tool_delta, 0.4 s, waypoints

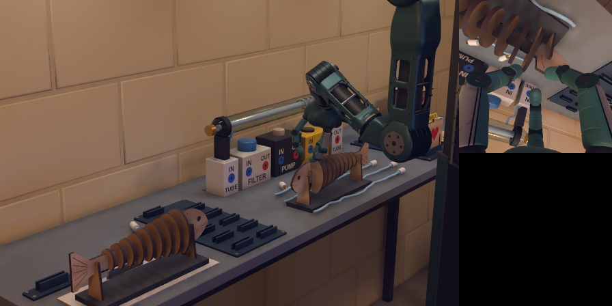R 209 559 1872, -26 94 23, -66 0 -75, 35, tips 0 -30 154, 20 12 152, -21 12 152. Base. Camera 711, 0 29 96, 100 0 0

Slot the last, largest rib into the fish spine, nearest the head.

R482500452500500500534t500487498i516509500m484509500 B500500500
